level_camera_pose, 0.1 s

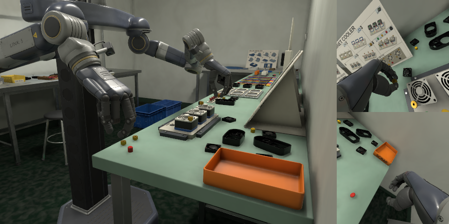R -112 169 483, 0 100 0, 88 0 -47, 23, tips 15 28 125, 23 66 126, 6 66 125, -10 40 66, -21 39 59. L 203 169 914, 1 100 0, -95 1 31, 7, tips 15 -35 124, 24 -56 125, 6 -57 125, -10 -42 56, -22 -42 51. Base. Camera 267, 0 26 97, 100 0 0
R472542371500600500588500453023t500500500i500500500m500500500r500500500l500500500 L551542479501600500405501531007t500500500i500500500m500500500r500500500l500500500 B500500500

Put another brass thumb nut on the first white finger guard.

L543543469501600500405500531000t501487496i499506498m500506498
